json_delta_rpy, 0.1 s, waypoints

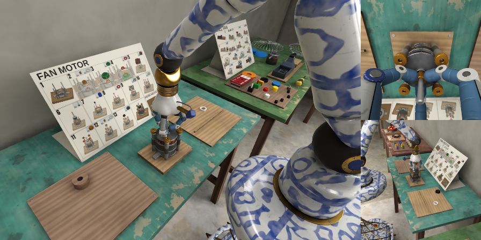R 460 138 99, -1 -2 -100, 34 94 -2, 12, tips 0 -14 132, 12 7 132, -12 7 132. Base. Camera 65 449 542, 58 -54 -62, -63 -77 8

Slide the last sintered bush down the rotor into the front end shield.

{"arm": {"position": {"x": 0.7, "y": -0.2, "z": 0.1}, "rotation": {"roll": 0.5, "pitch": 0.0, "yaw": 0.0}, "grip": 0.00, "thumb": {"thumb_x": 0.0, "thumb_y": 1.5, "thumb_z": -1.5}, "index": {"index_x": -2.2, "index_y": -1.6, "index_z": -1.5}, "middle": {"middle_x": 2.9, "middle_y": -1.8, "middle_z": -2.0}}, "base": {"forward": -0.2, "left": 0.0, "turn_left": 0.0}}
